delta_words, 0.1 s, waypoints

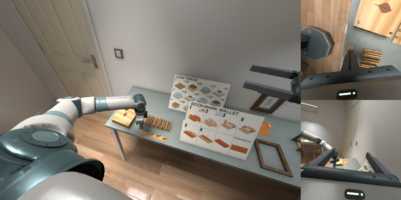R 375 259 393, -78 10 62, 62 0 78, 128. L -64 763 505, 0 100 0, -2 0 100, 2. Base. Camera 833, 0 70 72, 100 0 0

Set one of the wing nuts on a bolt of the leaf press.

R right 0 tipaway 0 L left 40 up 14 away 16 ccw 19 close 2 B500500500
